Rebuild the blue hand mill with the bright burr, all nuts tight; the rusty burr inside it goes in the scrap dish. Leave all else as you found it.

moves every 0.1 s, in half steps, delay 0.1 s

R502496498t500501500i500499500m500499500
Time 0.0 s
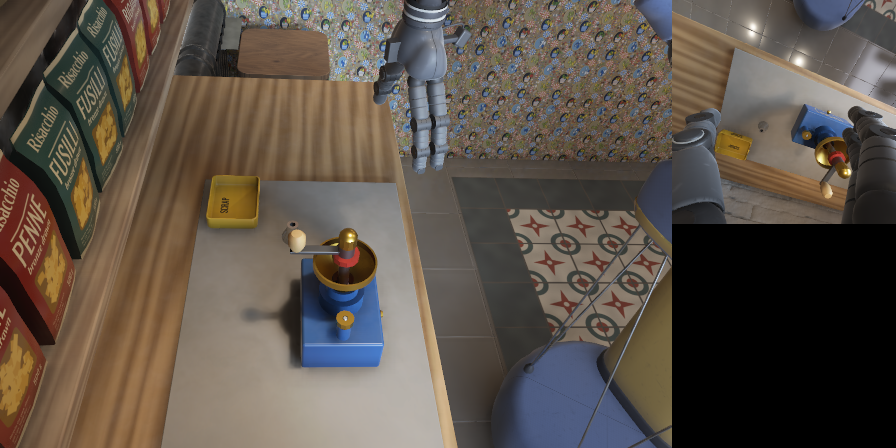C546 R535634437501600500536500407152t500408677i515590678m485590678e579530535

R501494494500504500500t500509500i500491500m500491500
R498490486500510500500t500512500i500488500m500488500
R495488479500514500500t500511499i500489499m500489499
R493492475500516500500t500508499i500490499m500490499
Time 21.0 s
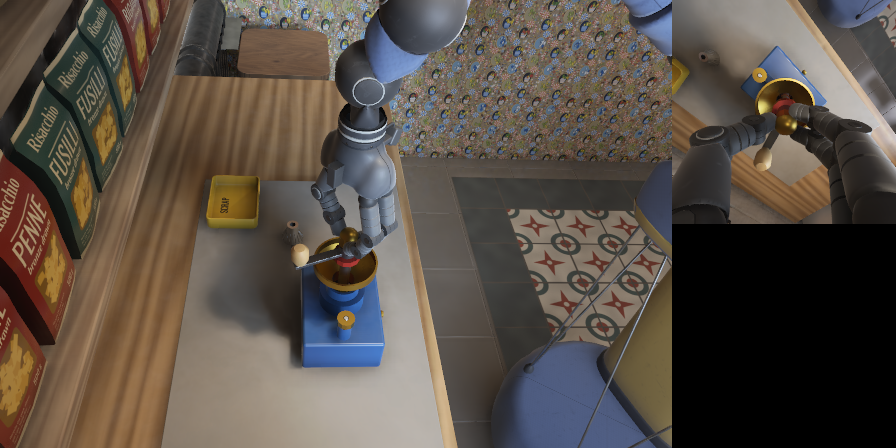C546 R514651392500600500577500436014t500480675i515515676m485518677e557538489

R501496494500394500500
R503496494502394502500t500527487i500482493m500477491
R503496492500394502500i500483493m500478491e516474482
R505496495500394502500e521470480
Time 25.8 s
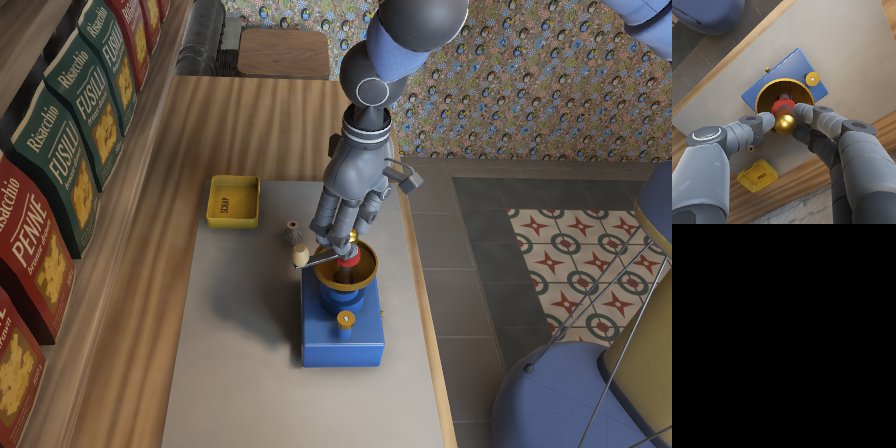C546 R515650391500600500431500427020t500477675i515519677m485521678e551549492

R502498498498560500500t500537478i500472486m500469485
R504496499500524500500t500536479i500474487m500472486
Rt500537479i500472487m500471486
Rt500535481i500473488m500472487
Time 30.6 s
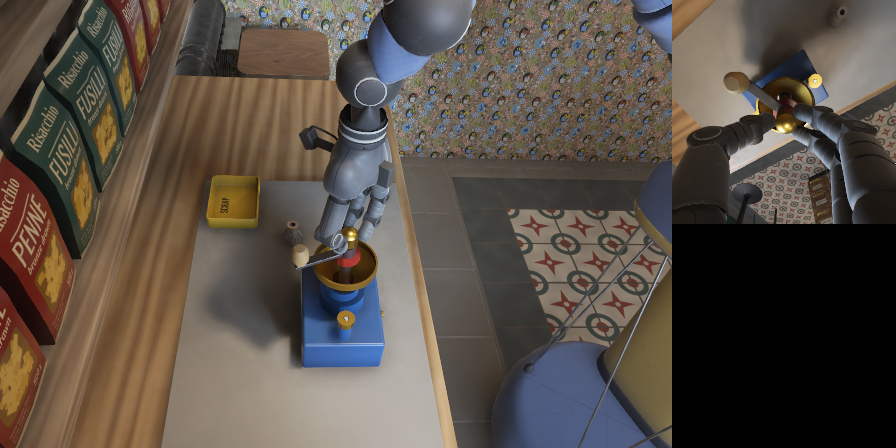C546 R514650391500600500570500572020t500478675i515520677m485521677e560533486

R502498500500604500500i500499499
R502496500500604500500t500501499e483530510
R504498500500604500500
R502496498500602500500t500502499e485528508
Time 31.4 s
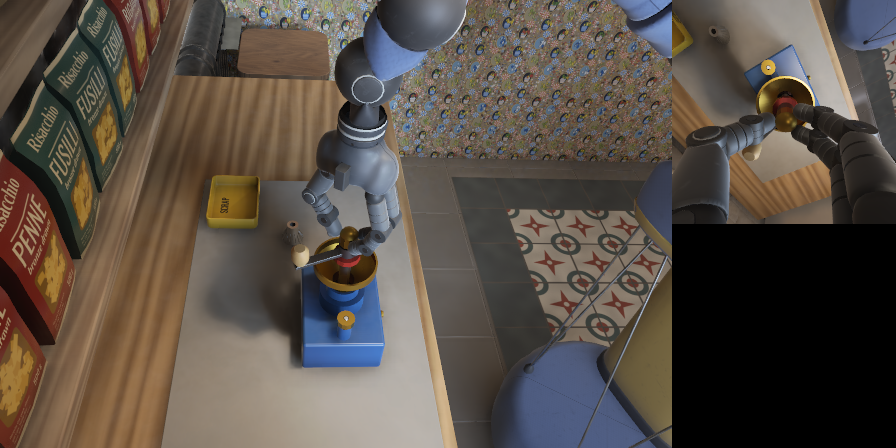C546 R513650391500600500583500444020t500478674i515520676m485521677e554543490

R504498499500600500500
R506496499500598500500e487524504
R506496499500598500500
R504496499498598500500e489522505
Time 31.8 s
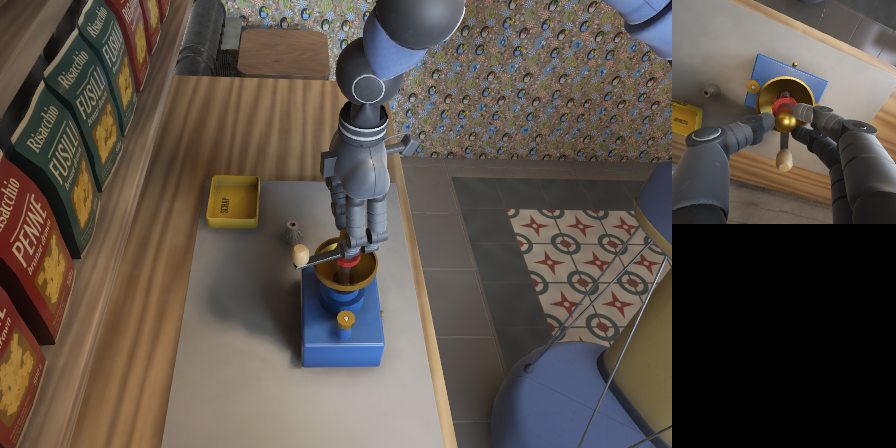C546 R514650392500600500526500403020t500478675i515520677m485520677e552547491

R504498499500596500500t500503500e498502500
R504496497500594500500t500497502i500502501m500499501e504490497
R504496497500594500500t500508498i500494498m500493498
R504498499500596500500t500524489i500482493m500481492e492518501
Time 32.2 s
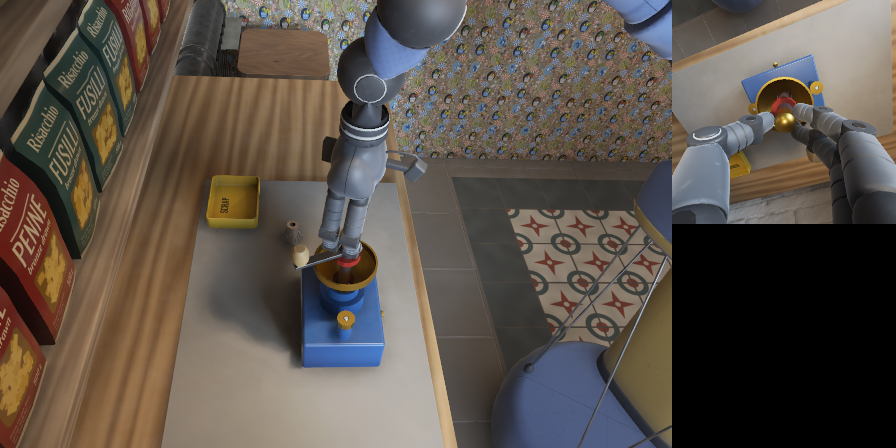C546 R514649391500600500451500413020t500477676i515519677m485519678e552548492

R502498498500574500500t500538479i500471487m500470486
R502496498500536500500t500536479i500472487m500471486
Rt500537479i500471487m500471487
Rm500473487
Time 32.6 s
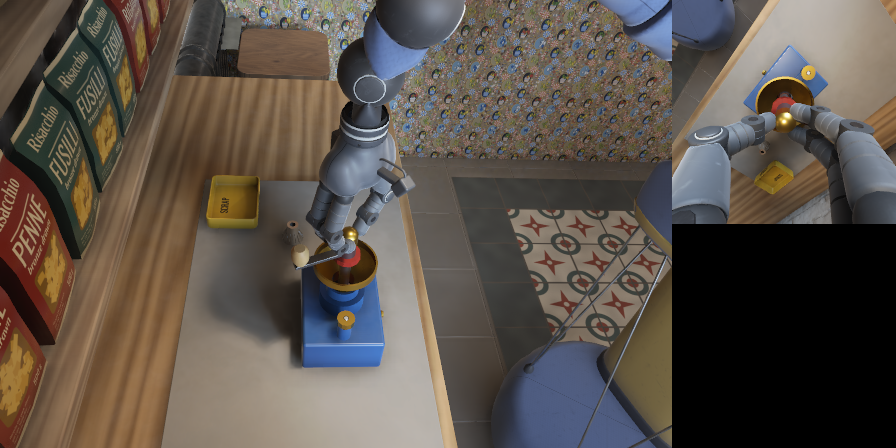C546 R514650391500600500425500434013t500480674i515516676m485515676e551550492

hold
R504496497500474500500e509482495
R502498496500436500500
R502496496500410500500t500535481i500473487m500474488e511474491
R502496498500400500500t500537479i500471486m500473487
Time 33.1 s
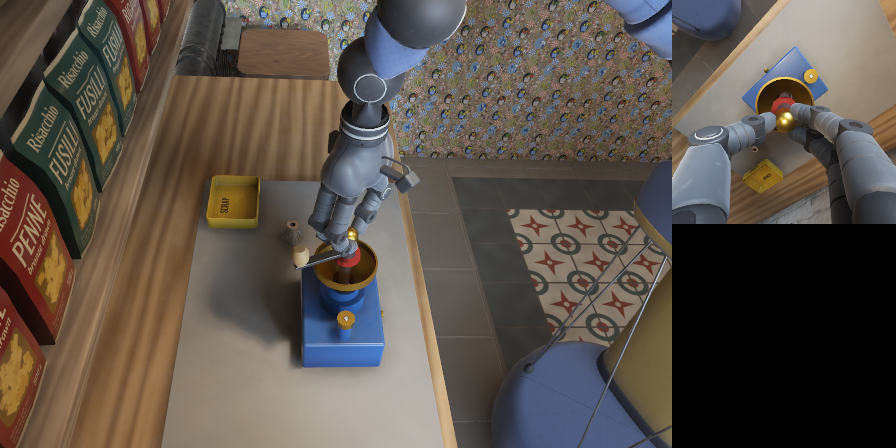C546 R514650391500600500439500420013t500480674i515516676m485515676e552547492

R502498498502398502500
R502498498502398502500e511480489
R502496496502400500500
R502496496502400500500e512478487
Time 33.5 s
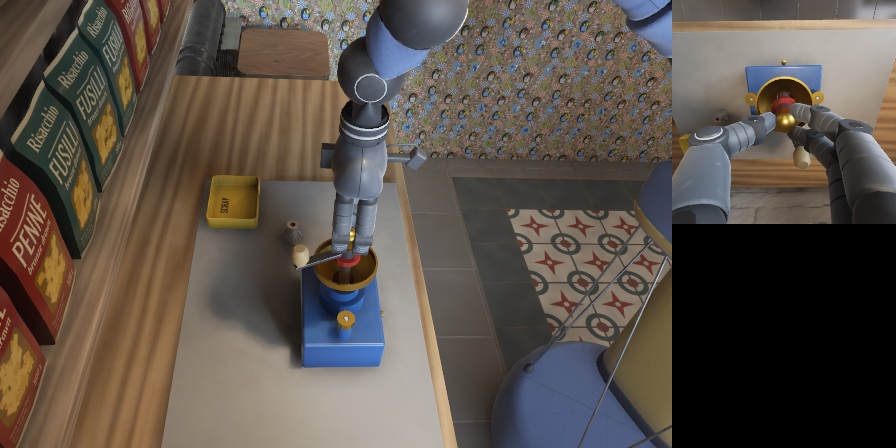C546 R514650391500600500507500400013t500480674i515516676m485515676e555542491

R502498496500400500500
R502498496500398500500e512476487
R502496496502396500500
R502496496502394502500
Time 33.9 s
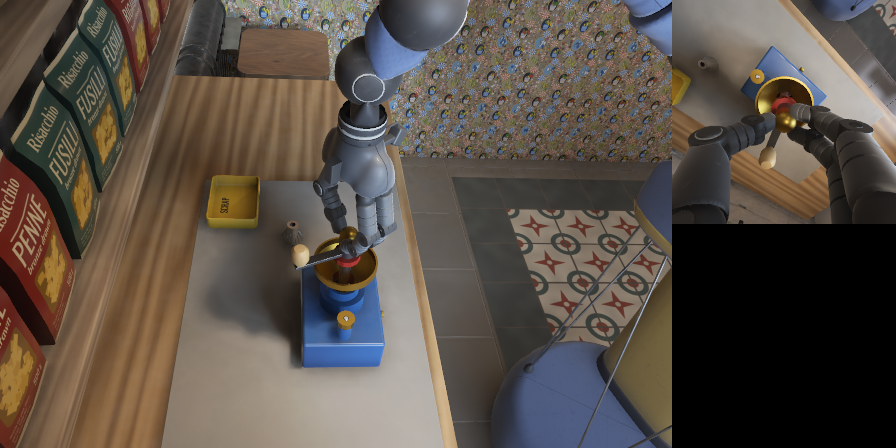C546 R514649391501600500571499429013t500480674i515516676m485515676e557537489

R502498496500394502500e514476486
R502498496500396502500
R502496496500396502500
R502496496500396502500e518476482
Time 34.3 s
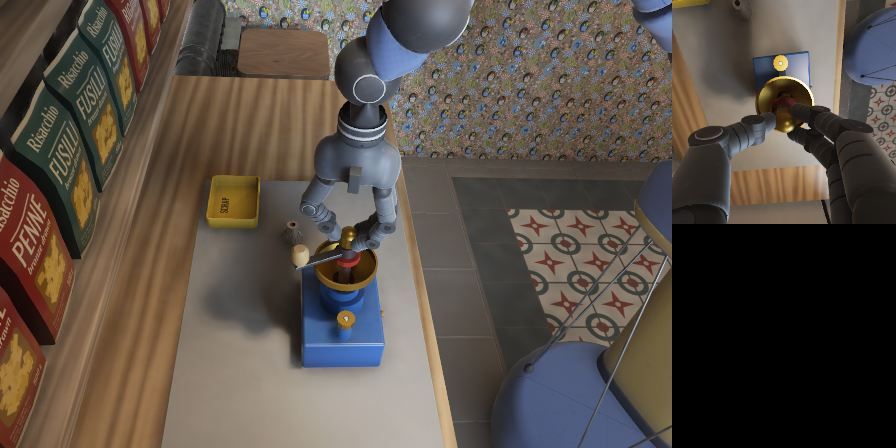C546 R514649391500600500600500497013t500480674i515516676m485515676e561531486

R502498496500394502500
R504498497500396502500
R504498497500396500500e519472478
R504498497500396500500
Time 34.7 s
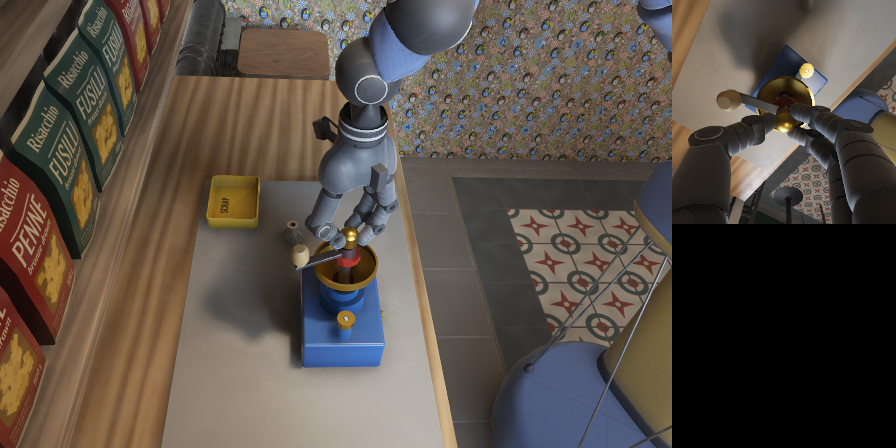C546 R514649391500600500568500573013t500480674i515516676m485515676e567523481

R504498497500396502500
R504498497500394502500
R504498497500392502500e523472475
R504498497500392500500
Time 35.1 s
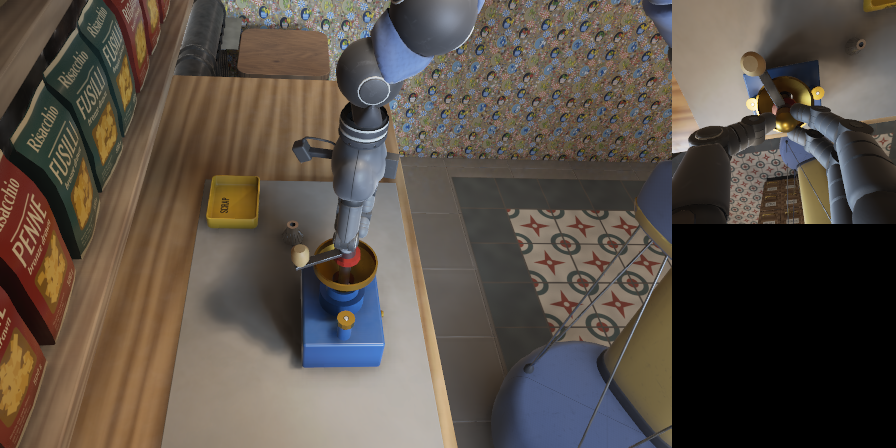C546 R514649391500600501508499600013t500480674i515517676m485515676e570519477

R504498499500396500500i500470485
R504498499498398500500
R504498499498400500500e507494495
R504498499500404500500e496504501
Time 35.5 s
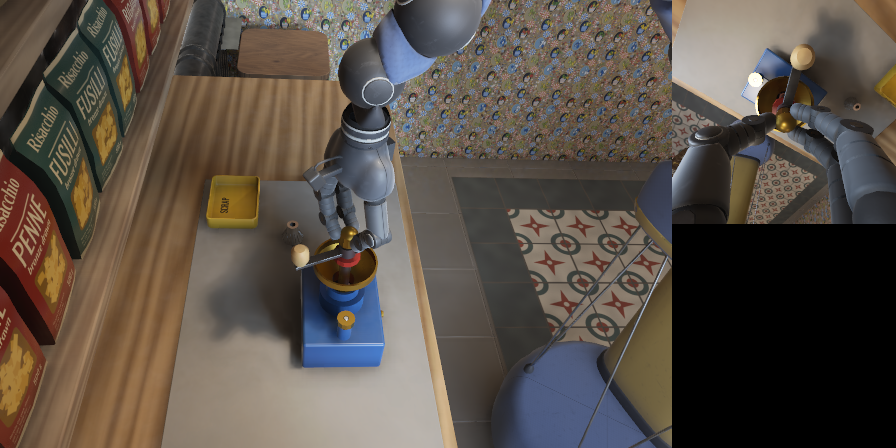C546 R514649391500600500431500572013t500480674i515517676m485516676e577512472

R502494498500434500500e489510507
R502492496500470500500e487514510
R502490496
hold
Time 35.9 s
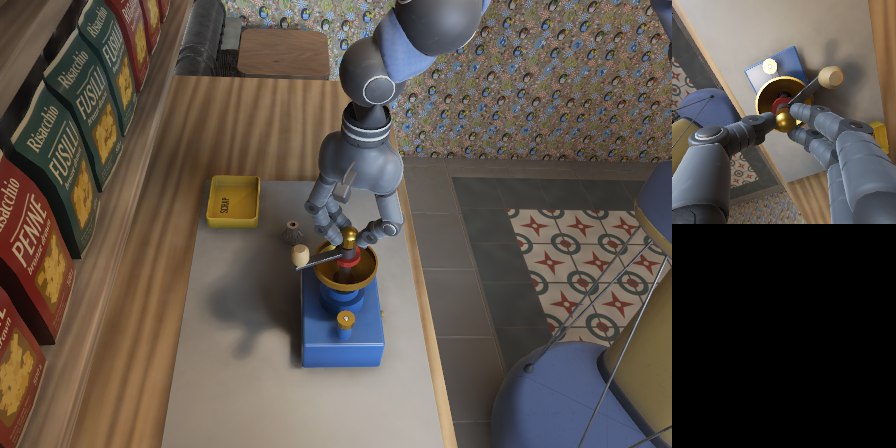C546 R515649391499600501408499540013t500480674i515517676m485516676e576513473

hold
R502498496e485514508
R504504497t500528486i500476489m500479491e476522513
R502504496t500510496i500491497m500493497e476526513
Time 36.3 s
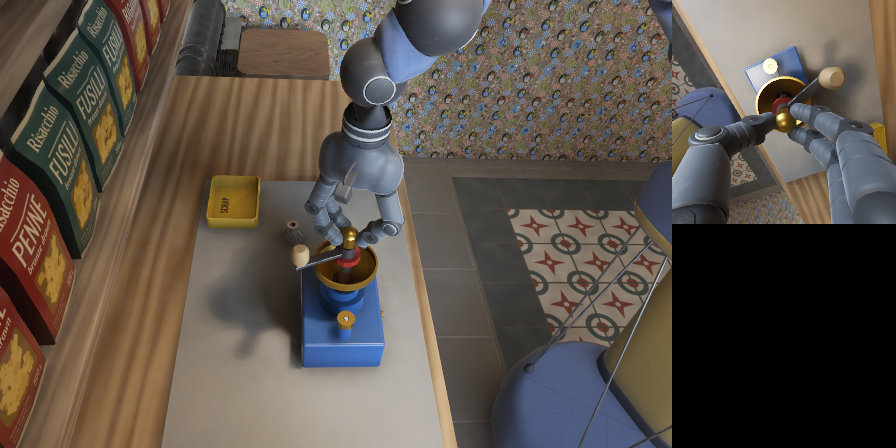C546 R515649391499600500408499540013t500480674i515517676m485516676e575513474

R502504496500508498500t500499500i500501500m500501500e474532515
R503504494498540498500t500498500i500502500m500502500e449562538
R503504494498574500500t500498500i500502500m500502500e424596559
R500502496500592500500e422608557
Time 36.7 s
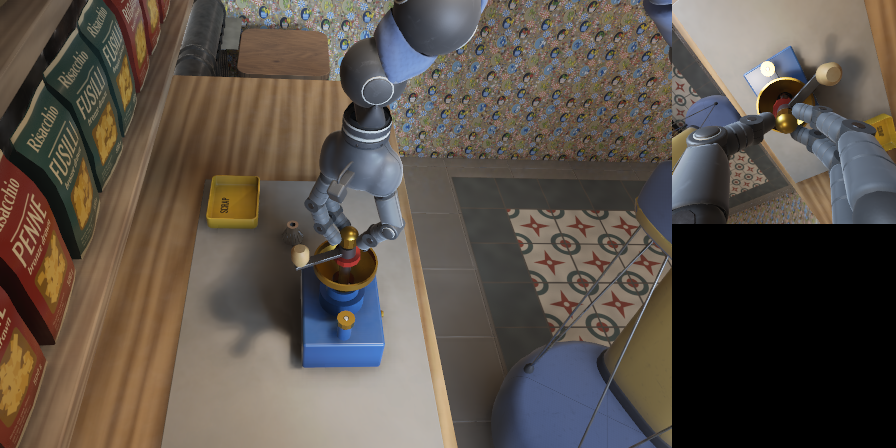C546 R515650390499600500421500562020t500478675i515520677m485521677e565525482

R502498498500596498500
R504494499500596498500t500501500m500497499
R504492497500594500500m500496499e485522506
R502494498500594500500e490516503
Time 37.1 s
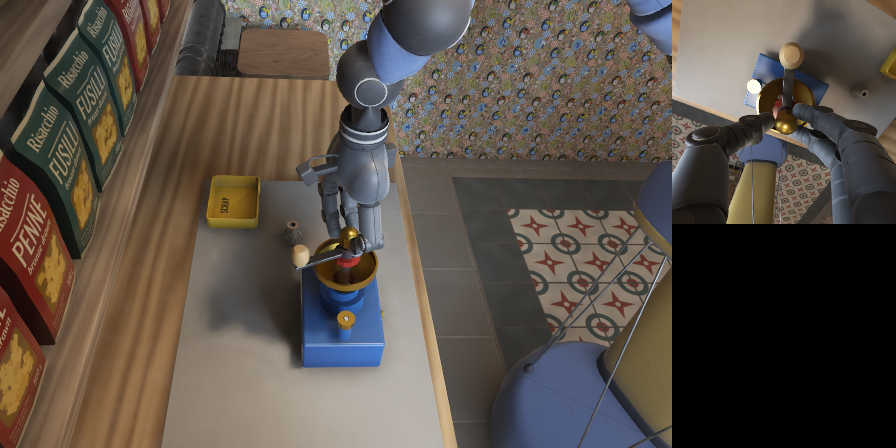C546 R514650390500600500470500595021t500478675i515520677m485521677e559535487

R502496500500594500500t500499502i500502501m500501501
R500498500500594500500t500501502m500502501
R500498498500590500500t500503499i500497499m500497499
R502498498500560500500t500521491i500482494m500482494e490516501
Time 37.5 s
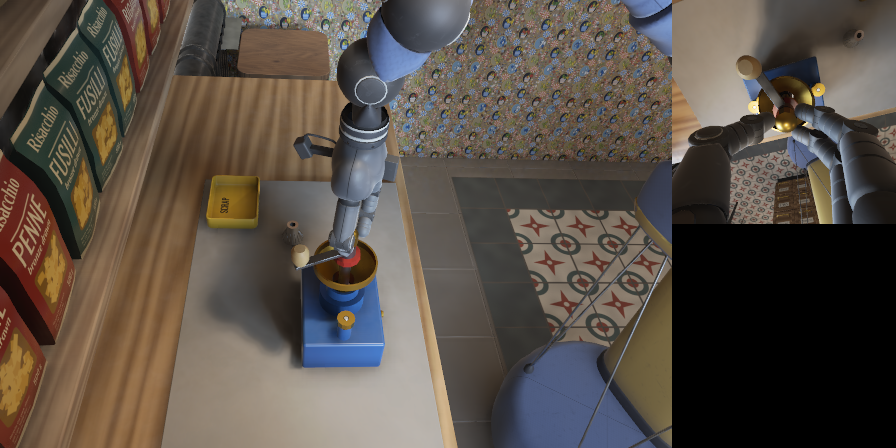C546 R514649390500600500543500590021t500478676i515522678m485521678e556540489

R504498500500522500500t500534481i500470487m500470487
R504496499500470500500t500536479i500469486m500470486
R504496499500430500500t500531483i500474489m500477490
R504494499502410502500t500527486i500477491m500481492
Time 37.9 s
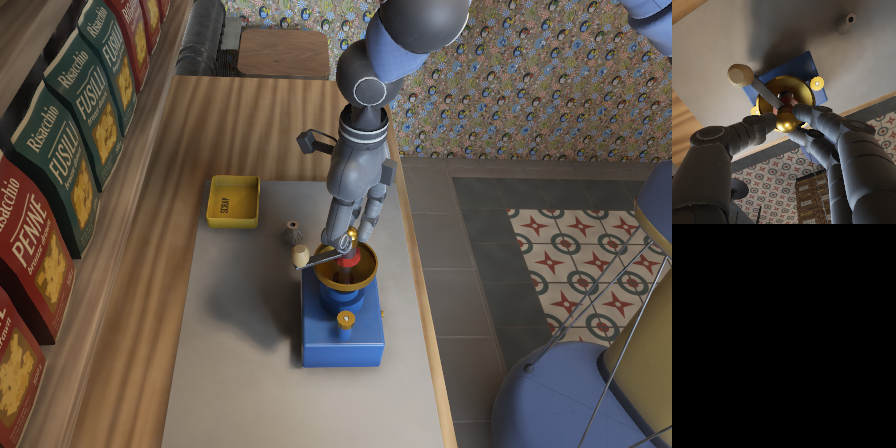C546 R514650390500600500531500595013t500481674i515519677m485516676e556539488

R504494499500406502500t500531484i500474489m500477490e513476490
R502496498500404500500t500534480i500470486m500474487
R502496498500404500500t500536479i500469485m500472486
R502496500500406500500
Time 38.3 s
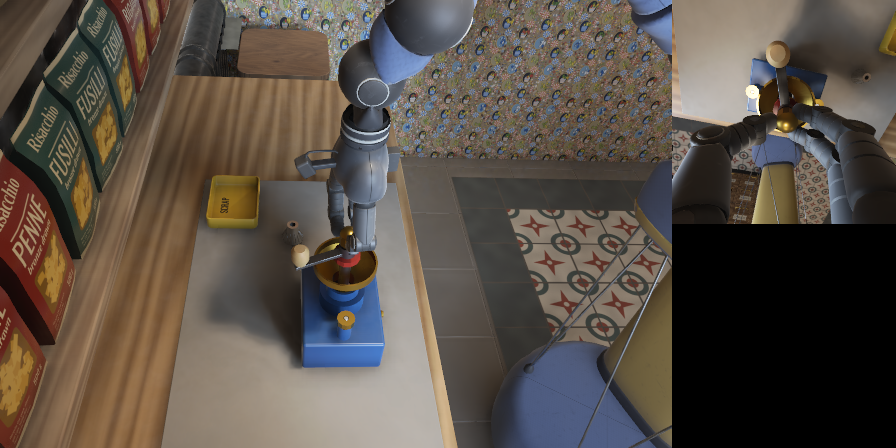C546 R515650390500600501463500593013t500482674i515519677m485516676e559534486

R502496500500406500500e515476492
R502496498500406500500
R502494498500410500500
R500492498498440500500
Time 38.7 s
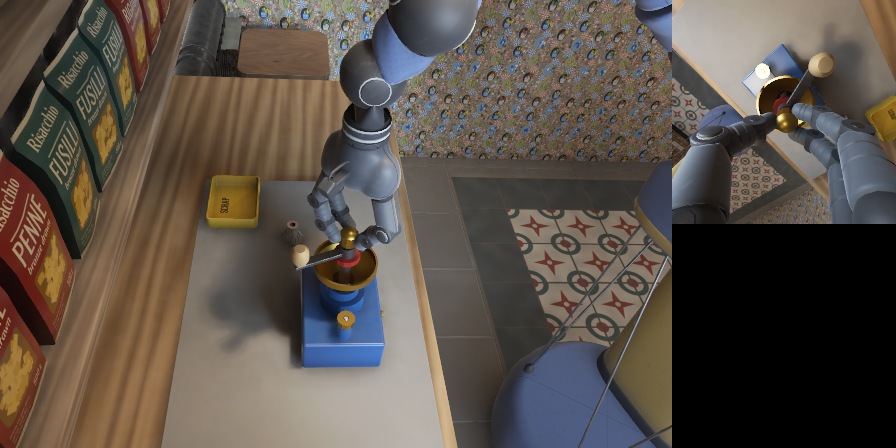C546 R515650391500600501418500557013t500482674i515519677m485516676e562529484

R500488496498474500500
hold
hold
R502494496
R502498496t500528486i500476490m500479491
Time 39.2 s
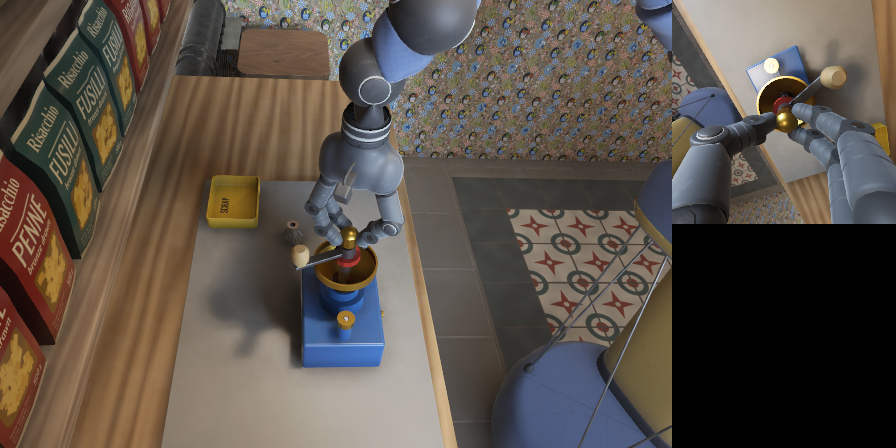C546 R515650391500600500408500540013t500481674i515519677m485516676e563527484

R502498496t500510496i500491497m500493497
R502498496500508500500t500499500i500501500m500501500
R502498496500542500500t500498500i500502500m500502500
R500498496500578500500t500497500i500502500m500502500e485526508
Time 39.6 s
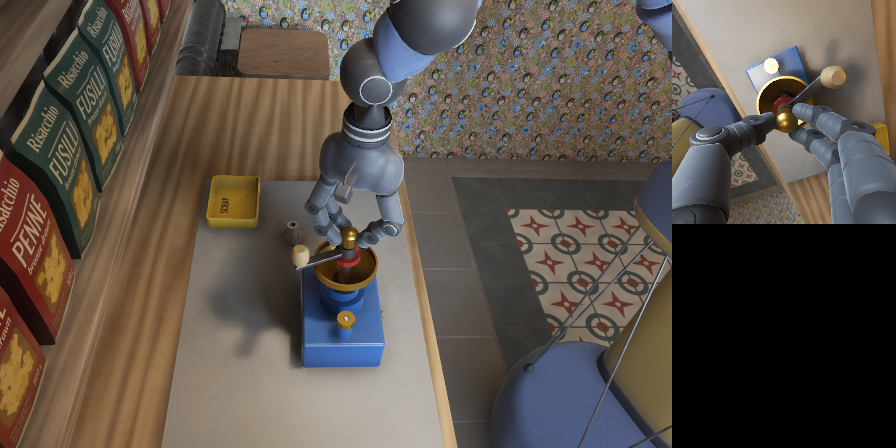C546 R515650391500600500410500544017t500480675i515521677m485518677e563528484

R500498496498598500500
R502498496500602500500
R502496498500602500500e479530507
R502498498500602500500t500501500m500498499
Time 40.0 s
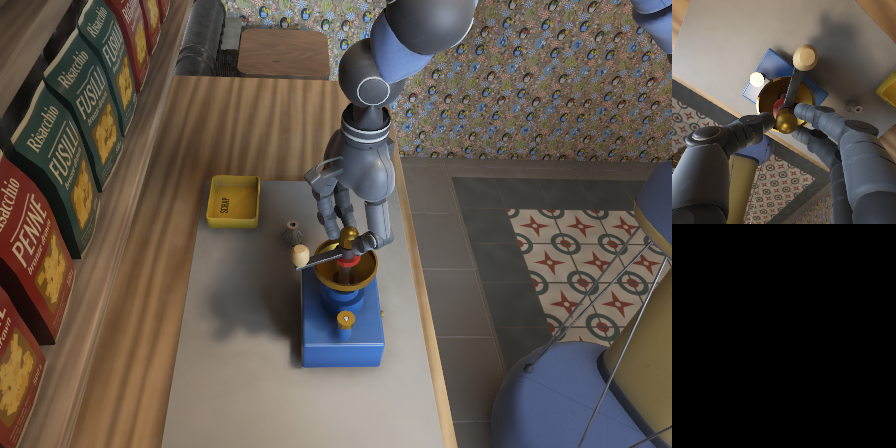C546 R515650390500600500451500587021t500477675i515522677m485521677e560533486

R502498498500602500500
R502496498500602500500e483528506
R502496498500602500500t500501500
R500496500500600500500t500502499
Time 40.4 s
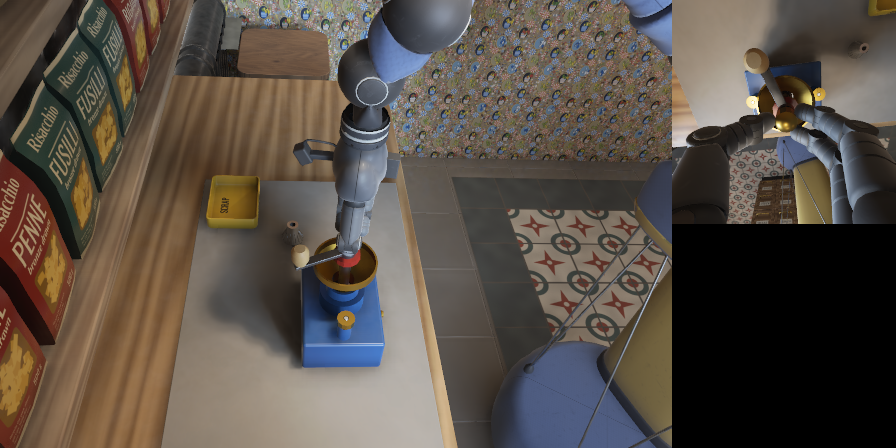C546 R514650390500600500531500595021t500477675i515522677m485519676e556539489

R500498500500600500500m500500501e485528506
R502498500500602500500m500501500
R504496500500602500500
R504496500500602500500t500496502i500498501m500498501e487526504
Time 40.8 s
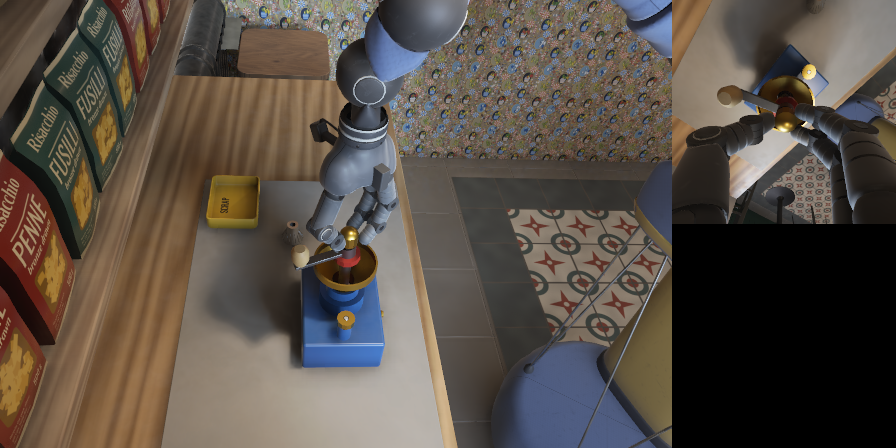C546 R514650391500600500582500558021t500478675i515522677m485520677e554543490

R504496502500600500500i500497501
R504496500500594500500i500496500
R502498500500560500500t500508498i500494498m500496498
R502498498500518500500t500525490i500482493m500483493
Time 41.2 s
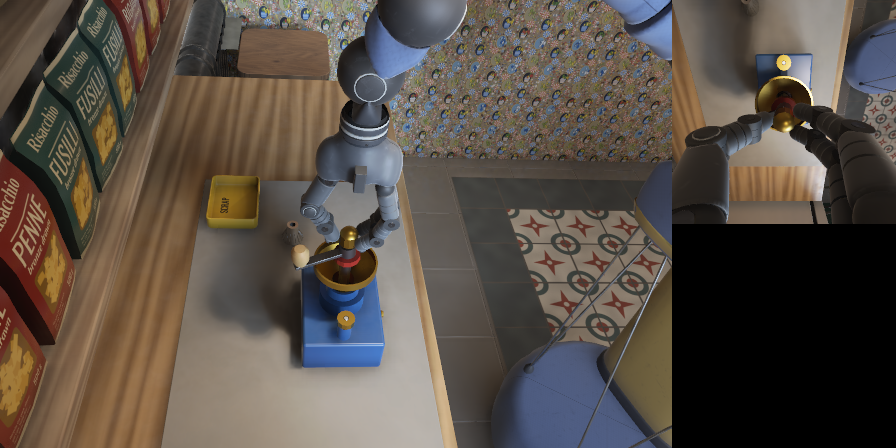C546 R514649391500600500599500490022t500474676i515520678m485518678e552548492

R502496498502464500500t500538480i500472487m500472487e503490492
R504496497502422500500t500539478i500470485m500469485
R505494495500400500500e509478491
R505494495500396500500t500536480i500473487m500471486
